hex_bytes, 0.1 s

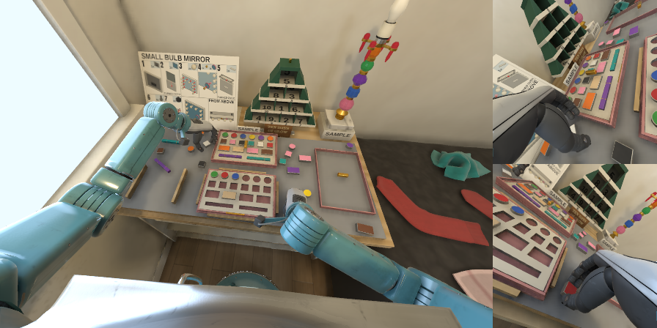R 131 528 202, 1 100 2, 34 -2 94, 22, tips 15 27 124, 21 63 125, 4 64 125. L -153 507 462, 2 100 -2, -68 0 -73, 42, tips 15 -18 125, 21 -75 125, 4 -75 125. Base. Head 4 54. Camera 1330, 0 81 59, 100 0 0

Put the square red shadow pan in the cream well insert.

83481B7A28098197E3F008008008008017F18088008008007A87DB8138237EC87F8ED800800800800800800800800800800800800800800
